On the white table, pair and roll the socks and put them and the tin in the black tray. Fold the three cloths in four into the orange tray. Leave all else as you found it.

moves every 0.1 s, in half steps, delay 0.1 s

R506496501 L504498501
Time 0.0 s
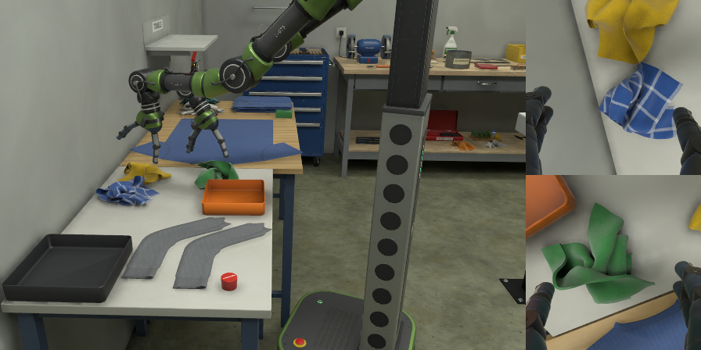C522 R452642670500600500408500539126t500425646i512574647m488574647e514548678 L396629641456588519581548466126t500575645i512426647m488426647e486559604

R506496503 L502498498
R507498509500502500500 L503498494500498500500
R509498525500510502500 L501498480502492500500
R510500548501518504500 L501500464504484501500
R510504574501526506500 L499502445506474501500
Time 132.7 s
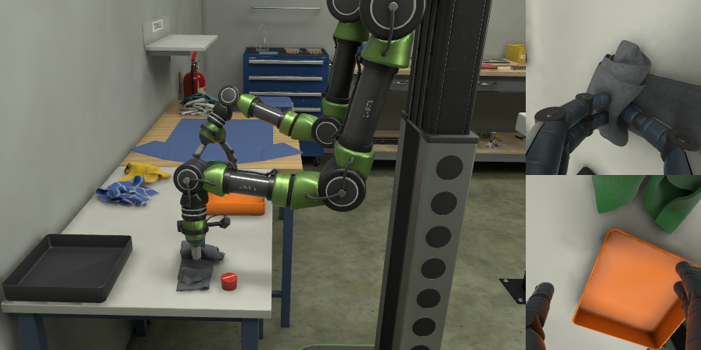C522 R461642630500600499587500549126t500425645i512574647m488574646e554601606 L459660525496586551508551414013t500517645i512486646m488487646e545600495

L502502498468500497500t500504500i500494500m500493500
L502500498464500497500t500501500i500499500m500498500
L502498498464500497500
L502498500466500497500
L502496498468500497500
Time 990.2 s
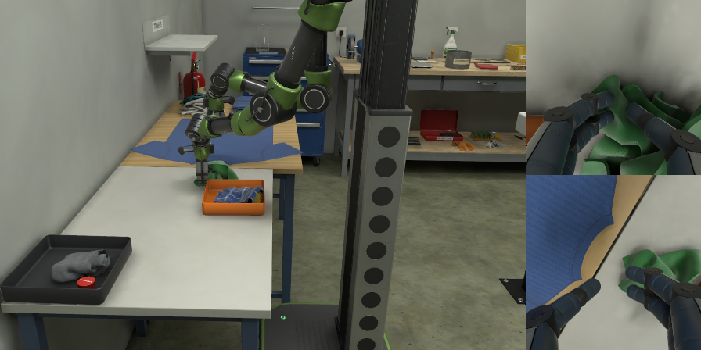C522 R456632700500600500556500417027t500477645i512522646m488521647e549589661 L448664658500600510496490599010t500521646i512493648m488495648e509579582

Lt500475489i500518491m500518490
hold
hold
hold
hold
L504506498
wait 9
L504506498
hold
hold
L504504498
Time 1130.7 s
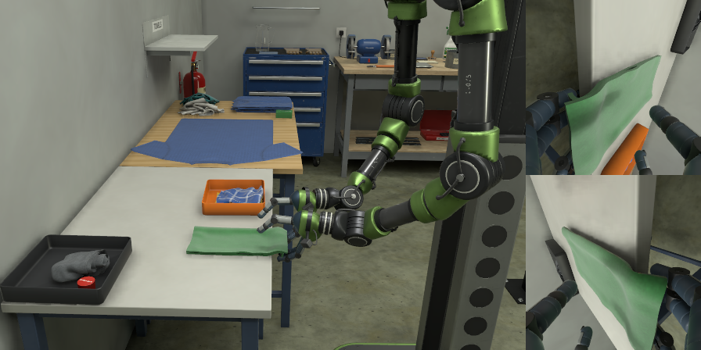C522 R509662561420557482558582499079t500451646i512548646m488548646e610587615 L508662538420557521442418501079t500549645i512452647m488452647e609587481

hold
hold
hold
R502502500500500502500t500503500i500496500m500496500
R504504500t500504500i500495500m500495500
R506504500t500504500i500495500m500495500
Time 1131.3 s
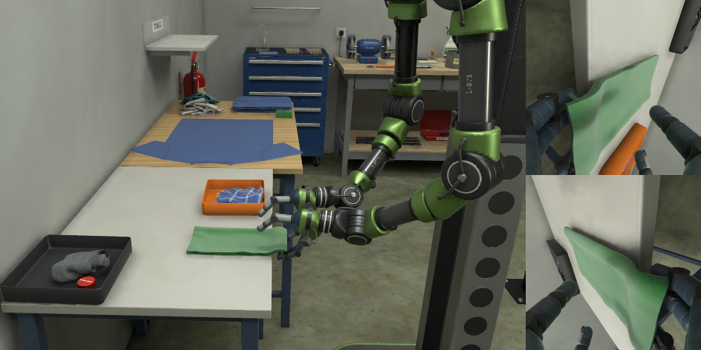C522 R509661561419556482557582499078t500452646i512547646m488547646e611587615 L508661538420557521442418501079t500549645i512452647m488452647e609587480

R506504500t500504500i500495500m500495500
R504504500t500505500i500495500m500495500
R504506500i500495500m500495500
R504506500t500505500i500495500m500495500
R504506500t500505500i500495500m500495500
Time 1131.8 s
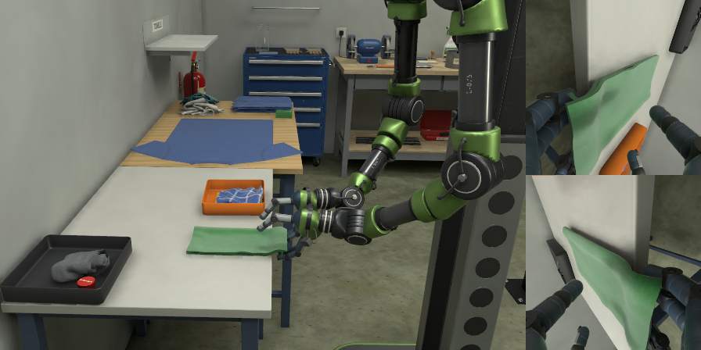C522 R509662561419556482557582499064t500458646i512540646m488540646e610587615 L508661538420556521442418501079t500549645i512452647m488452647e609587480

R504504500t500505500i500495500m500495500
R504504500t500505500i500495500m500495500
R504504500t500505500i500495500m500495500
R504504500t500505500i500495500m500495500
R504504500t500505500i500495500m500495500
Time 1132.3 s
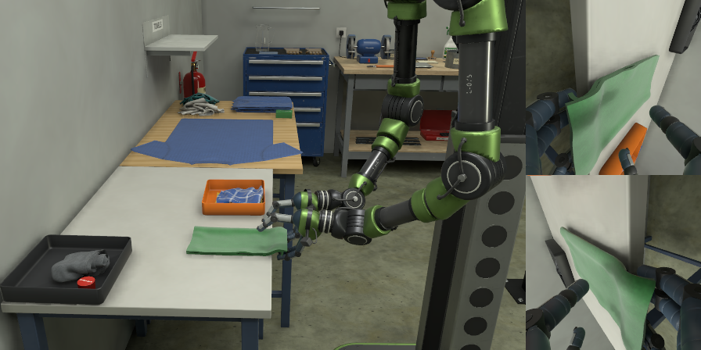C522 R510664561419556482557582499051t500465646i512533647m488533647e609587615 L508661538420556521442418501079t500549645i512452647m488452647e609587480

R504506500t500506500i500495500m500495500
R504506500t500506500i500495500m500495500
R504506500t500506500i500495500m500495500
R504504500t500506500i500495500m500495500
R504504500t500506500i500495500m500495500
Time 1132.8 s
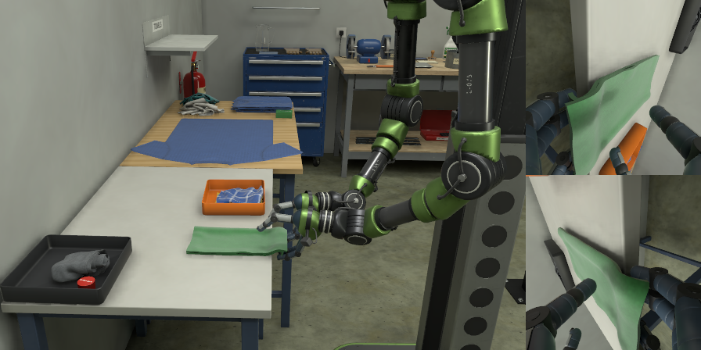C522 R511665561419556482557582499035t500474646i512526647m488526647e609588614 L508661538420556521442418501079t500549645i512452647m488452647e609587480

R504504500t500506500i500495500m500495500
R504506500t500506500i500495500m500495500
R506506500t500506500i500495500m500495500
R506506500t500506500i500495500m500495500
R506506500t500506500i500495500m500495500
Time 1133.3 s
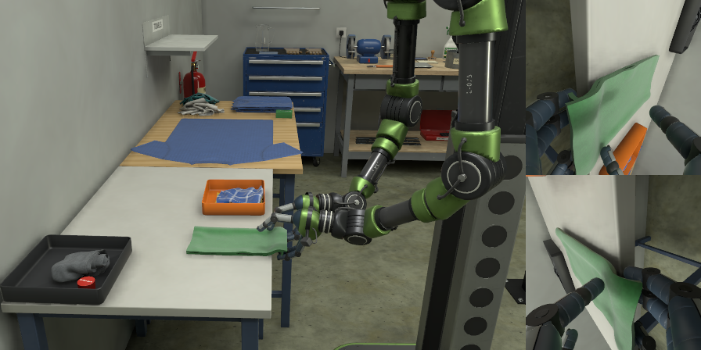C522 R511666561419556482557582499018t500483646i512518647m488518647e608588614 L508661538420556521442418501079t500549645i512452647m488452647e609587480

R506506500t500506500i500495500m500495500
R506506500t500506500i500495500m500495500
R506506500t500506500i500495500m500495500
Rt500506499i500495500m500495500
R504502500t500507499i500495500m500494500
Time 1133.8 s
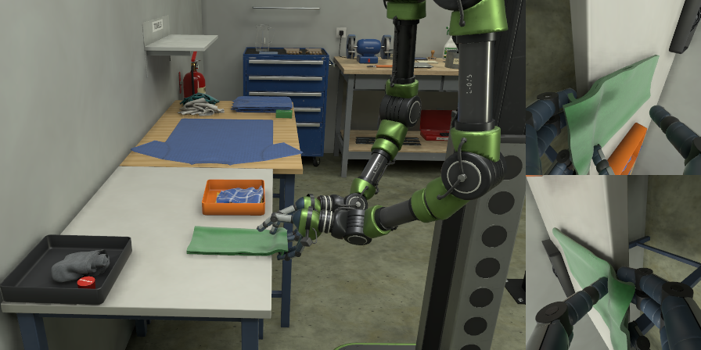C522 R512668561419556482557582499006t500490646i512512647m488513647e608588613 L508661538420556521442418501079t500549645i512452647m488452647e609587480

Rt500503499i500494500m500494500
Ri500493499m500493499
Ri500492499m500492499
Ri500492499m500491499
Ri500492499
Rt500511496i500493497m500493497
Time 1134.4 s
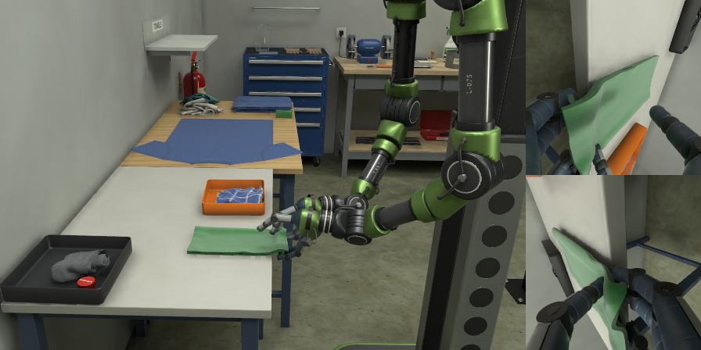C522 R513668561419556482557582499002t500487648i512506649m488506649e608588614 L508661538420556521442418501079t500549645i512452647m488452647e609587480

Rt500520491i500487493m500487493
Rt500527486i500482490m500481490
Rt500528485i500480489m500480489
Ri500481490
Rm500481490
hold
L504498500
L506498500
L512498500
L514498500
L516498500
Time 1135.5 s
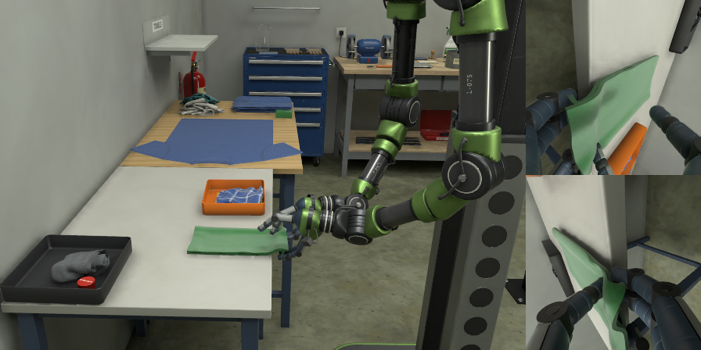C522 R513668561419556482557582499000t500489647i512506647m488506648e607588613 L509661538420557521442418501079t500549645i512452647m488452647e609587479

L516498500500498500500
L516498500
L516498500
L516498498
L514500498
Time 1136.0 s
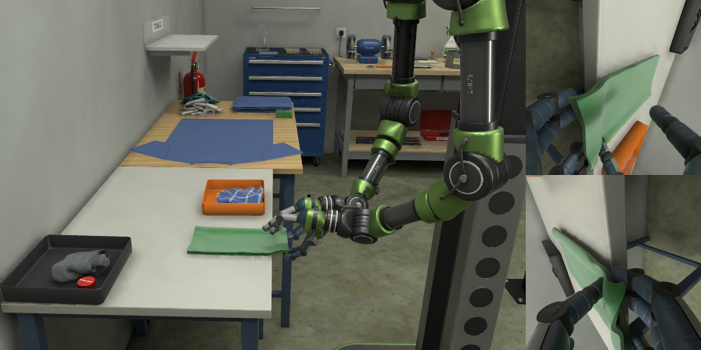C522 R513668561419556482557582499000t500489647i512506647m488506648e608588613 L513661538420557520442418501079t500549645i512452647m488452647e610587477

L512500500500500502500
hold
hold
hold
L500500500
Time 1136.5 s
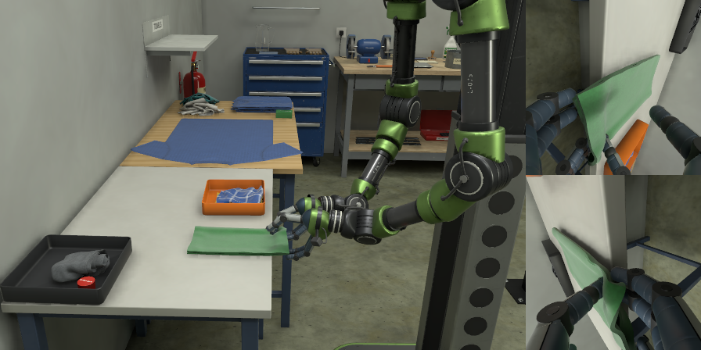C522 R513668561419556482557582499000t500489647i512506647m488506648e608588613 L514661538420556520443418501079t500549645i512452647m488452647e610587476

L500502500
L500506500
L500510500
L498512502
L498512502
L498510502
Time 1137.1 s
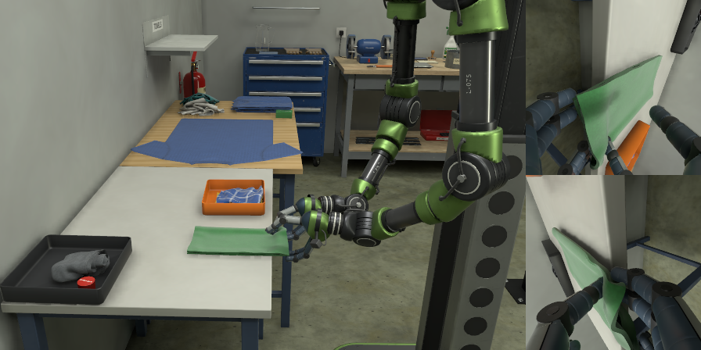C522 R513668561419556482557582499000t500489647i512506647m488506648e608588613 L514663538420556520443418501079t500549645i512452647m488452647e609587478

L500506500
hold
L502502500500500498500
L500500500
hold
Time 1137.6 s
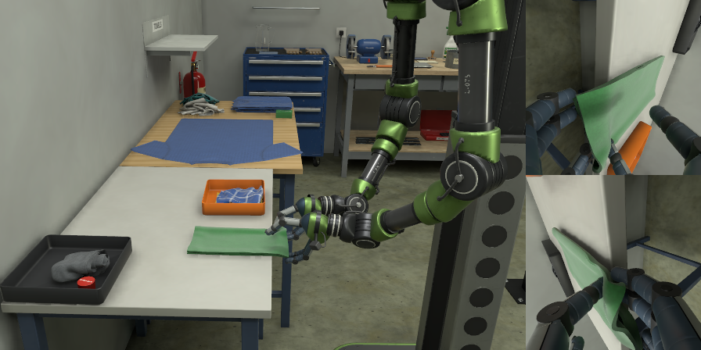C522 R513668561419556482557582499000t500489647i512506647m488506648e608588613 L514664538420556520443418501079t500549645i512452647m488452647e608587479

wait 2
L502498500
L502494502
R500498500502500500500 L502490502
L500484504498500502500
R502496500 L500480504
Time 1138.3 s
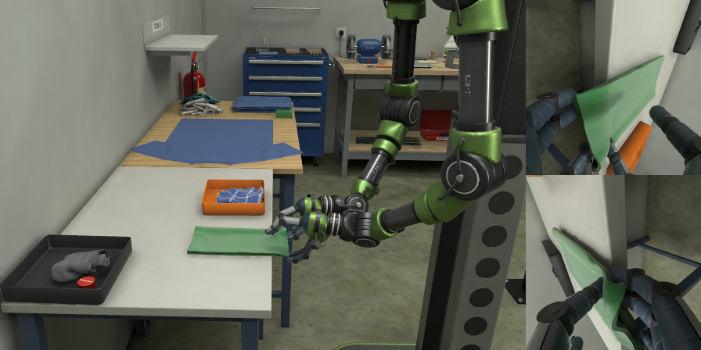C522 R513668561419556482557582499000t500489647i512506647m488506648e608588613 L514663538420557520442418501079t500549645i512452647m488452647e609587478

R502496500500500498500 L498478504
R502494500 L498480502
R500492500 L496478502
R500492500 L496478502
R500492500 L494478502
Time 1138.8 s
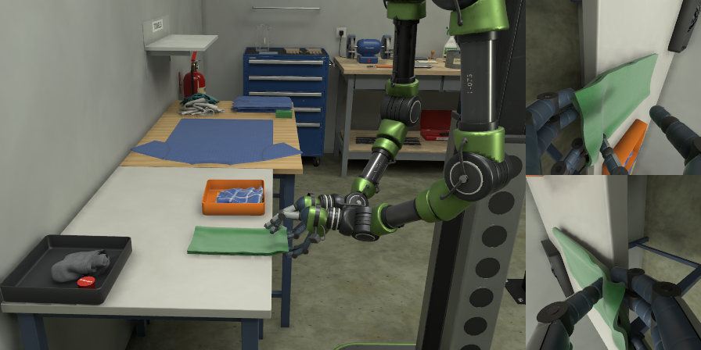C522 R513667561419557482558582499000t500489647i512506647m488506648e608588614 L513659539420556520443418501079t500549645i512452647m488452647e610587476

L490480500
R502494500 L488484500
R502494500 L486488500
L486490500
R500496500 L486494500
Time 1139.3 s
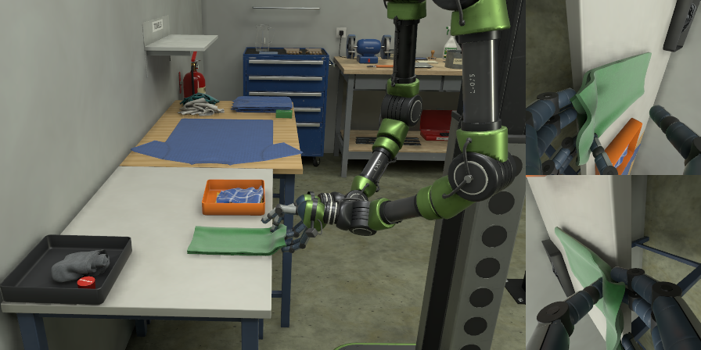C522 R513666561420557482558582499000t500490647i512506647m488506648e609587615 L511655539420556520443418501079t500549645i512452647m488452647e611586476

L486498500
L486502500
L488506500
L490508500
L492510500
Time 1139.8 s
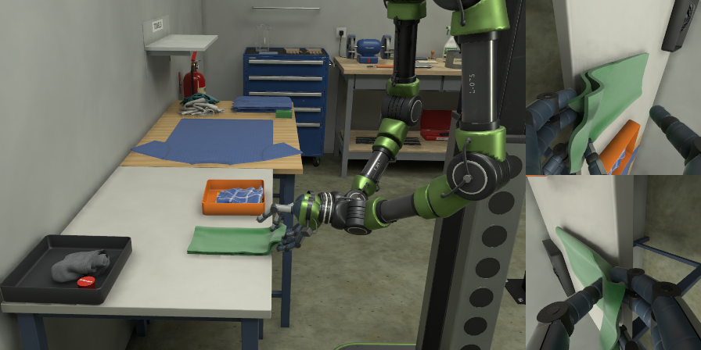C522 R513665561420557482558582499000t500490647i512506647m488506648e609587615 L508655539420556520443418501079t500549645i512452647m488452647e611587478

L494510500
L496510500
L498508500
hold
L500502500
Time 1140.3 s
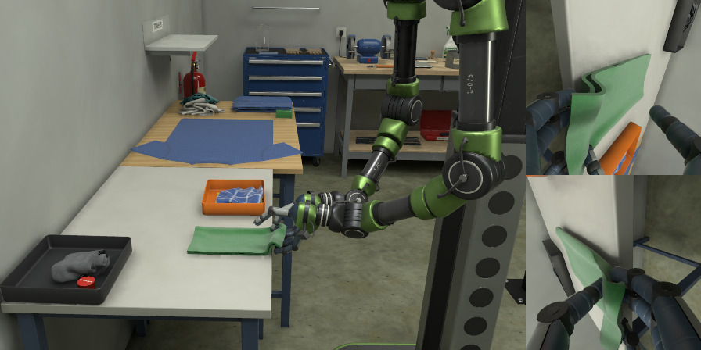C522 R513665561419557482558582499000t500490647i512506647m488506648e609587615 L506657539420556520443418501079t500549645i512452647m488452647e609587480

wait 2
L502500500
L504498500
L510498500
L514496500
L516496500502502500500
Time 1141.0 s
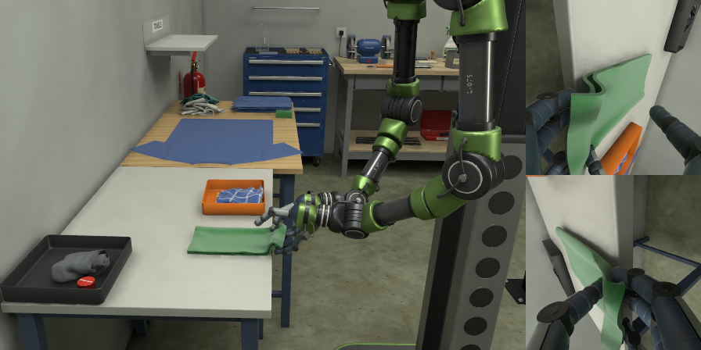C522 R513665561419557482558582499000t500490647i512506647m488506648e609587615 L507657539420556520443418501079t500549645i512452647m488452647e609587480

L518496500
L518500500
L518502500
L518502500
L518504500
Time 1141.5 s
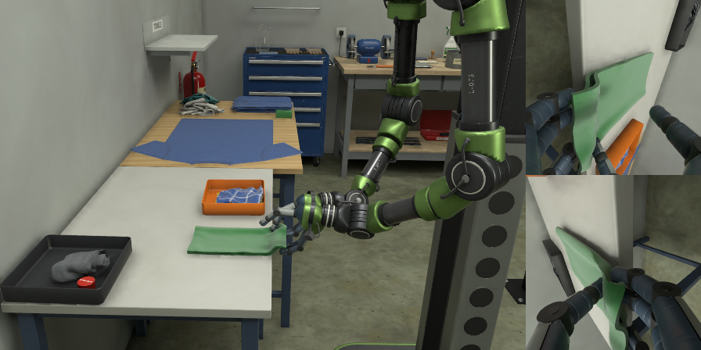C522 R513665561419557482558582499000t500490647i512506647m488506648e609587615 L511657539420556521443418501079t500549645i512452647m488452647e611587477

L514502500
L508502500
hold
L502500500
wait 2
L504502500t500495500i500505500m500505500
L506504500500498500500
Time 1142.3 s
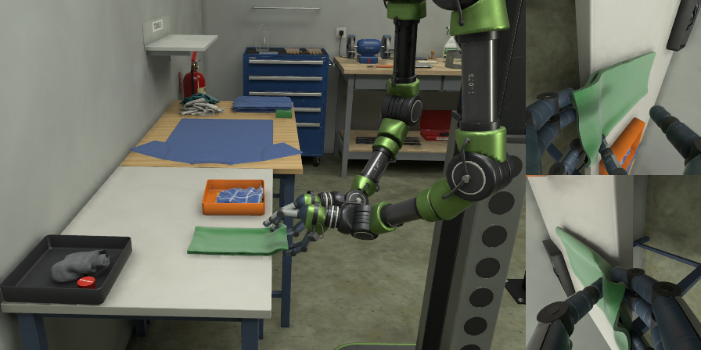C522 R513665561419557482558582499000t500490647i512506647m488506648e609587615 L512658539420556521443418501079t500549645i512452647m488452647e611586476

L506506500t500495500i500505500m500505500
L506506500t500495500i500505500m500505500
L504506500t500495500i500505500m500505500
L504506500t500495500i500505500m500505500
L504506500t500495500i500505500m500505500
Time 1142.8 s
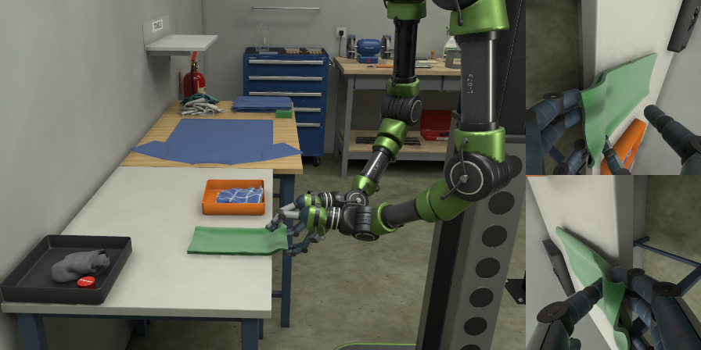C522 R513665561419557482558582499000t500490647i512506647m488506648e609587615 L513659539420556520443418500065t500542646i512459647m488459647e610587477

L504506500t500495500i500505500m500505500
L504506500t500495500i500505500m500505500
L504506500t500495500i500505500m500505500
L504508500t500495500i500505500m500505500
L504506500t500495500i500505500m500505500
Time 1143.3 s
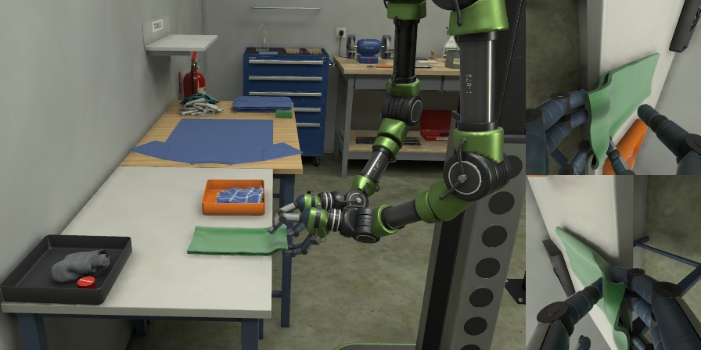C522 R513665561419557482558582499000t500490647i512506647m488506648e609587615 L514661539420556520443418501050t500534646i512467647m488467647e609587477

L504506500t500495500i500505500m500505500
L506506500t500495500i500505500m500505500
L506506500t500495500i500505500m500505500
L504506500t500495500i500505500m500505500
L504506500t500495500i500505500m500505500
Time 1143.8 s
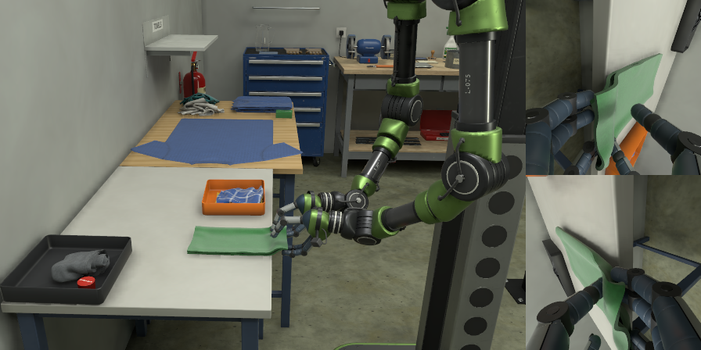C522 R513665561419557482558582499000t500490647i512506647m488506648e609587615 L515662539420556520443418500037t500527646i512473647m488473647e609587477

L504506500t500495500i500505500m500505500
L504506500t500495500i500505500m500505500
L504506500t500495500i500505500m500505500
L504506500t500495500i500505500m500505500
L504506500t500495500i500505500m500505500
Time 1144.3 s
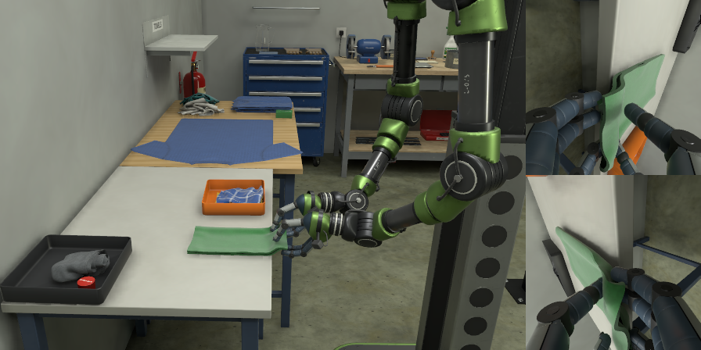C522 R513665561419557482558582499000t500490647i512506647m488506648e609587615 L515664539420556520443418501023t500520646i512480647m488480647e608587478

L504506502t500495500i500505500m500505500
L504506502t500495500i500505500m500505500
L504506500t500495500i500505500m500505500
L506506500t500495500i500505500m500505500
Lt500495500i500505500m500505500
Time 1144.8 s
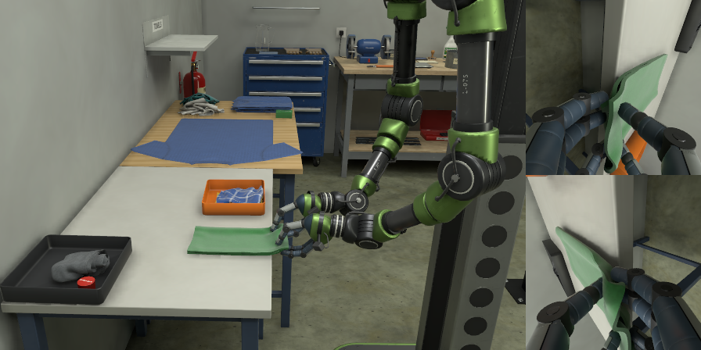C522 R513665561419557482558582499000t500490647i512506647m488506648e609587615 L516665539420556520443418500009t500513646i512487647m488487647e607587479

L504502500t500494500i500506500m500506500
Lt500494499i500506499m500506499
Lt500498499i500507499m500508499
Li500508499m500509499
Li500508499m500504499
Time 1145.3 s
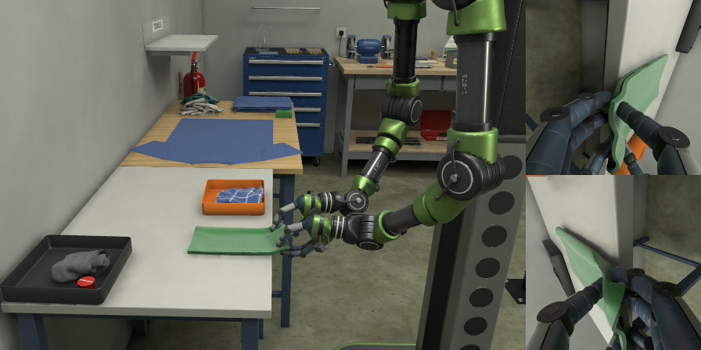C522 R513665561419557482558582499000t500490647i512506647m488506648e609587615 L516666539420556520443418500004t500512647i512492648m488491648e607587479

Lt500495498m500504498
Lt500486494i500509495m500510495
Lt500479490i500514492m500516492
Lt500473486i500519490m500521490
hold
Lt500475487
L500498500
R500496500 L500496500500500498500
R498490500 L496490500
R494482500500500498500 L492480500500500496500
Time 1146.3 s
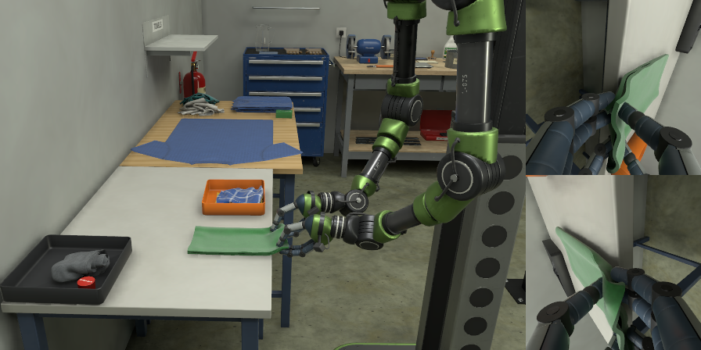C522 R512665561419557482558582499000t500490647i512506647m488506648e610587616 L516665539420557520442418501001t500511646i512494647m488492647e607587478

R490472500500500496500 L486468500500500496500
R486462500500500492500 L482456500500500494500
R482454500500500492500 L478448498500500492500
R480450500500500492500 L476442498498500490500
R478448502500500490500 L474438500498500490500
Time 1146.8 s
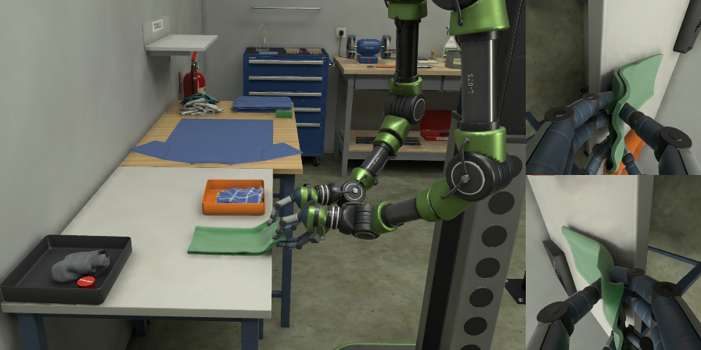C522 R510658561422560482561579499000t500490647i512506647m488506648e614586618 L513658539423560520439421501001t500511646i512494647m488492648e612586475

R476444500500500488500 L470436501500500488500
R472442500500500486500 L468432501500500488500
R470438501500500486500 L464430501500500486500
R468434501500500486500 L464430501500500484500
R466432501500500484500 L462430501500500484500
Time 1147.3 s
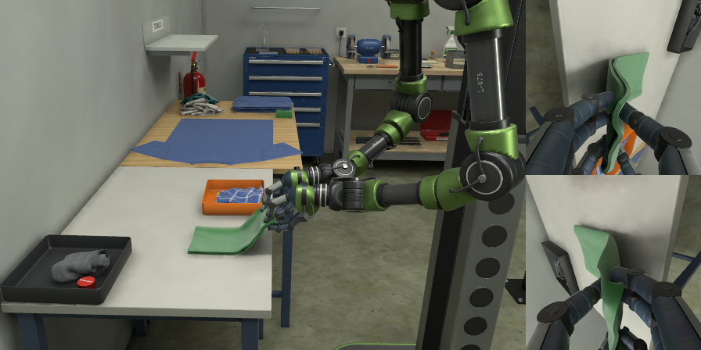C522 R505648561428567483568574499000t500490647i512506648m488506648e617586619 L507646539428567520432427501001t500511646i512494648m488492648e616585475

R466432501498500484500 L460428503500500484500
R464432501498500484500 L460428503500500484500
R464432501500500484500 L458428503500500484500
R462430501500500484500 L458430501500500484500
R460432501500500482500 L454430501500500484500
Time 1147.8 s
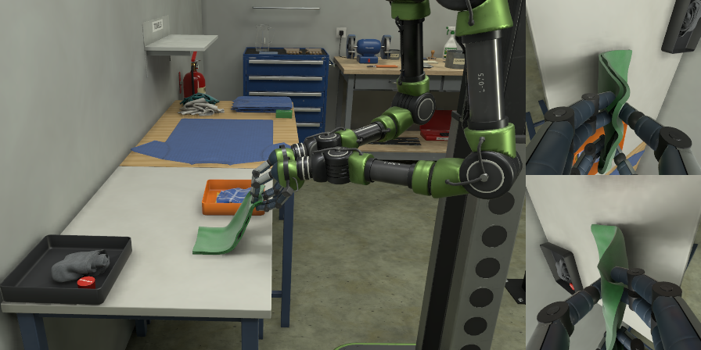C522 R496633561437575482577564498000t500490647i512506648m488506648e617586615 L497630539438576519423437501001t500511646i512494648m488492648e615586480

R458432499500500482500 L454430501500500482500
R456432499500500482500 L452432503500502482500
R454434499500498482500 L452432503500502482500
R456434501500498482500 L450432503498502482500
R454434501502498482500 L452432501498500482500
